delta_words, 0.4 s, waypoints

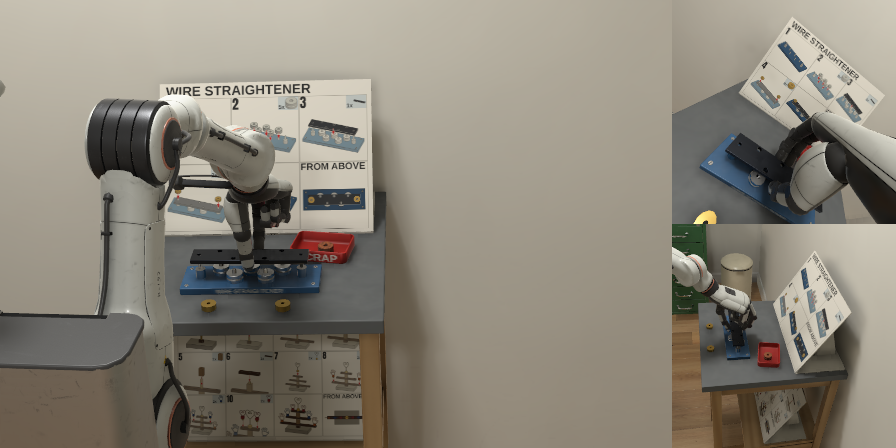R -195 929 1772, -1 100 6, 5 -6 100, 36, tips 22 37 176, 33 94 178, 8 95 177, -14 60 80, -31 59 72. Camera 994, -2 45 90, 100 4 0

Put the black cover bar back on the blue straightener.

R down 8 tipaway 1 ccw 1 close 14t502524493i499489497m500489496r500500500l501500500
